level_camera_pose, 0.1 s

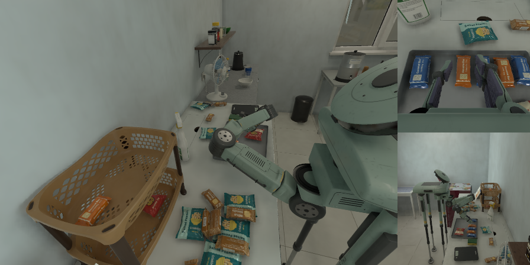R 162 637 910, -68 67 30, 36 -6 93, 49. Base. Camera 1627, -4 56 83, 100 7 0
R541659477432567530536494593049 B500500500

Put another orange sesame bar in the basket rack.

R539665478432567531537495593049
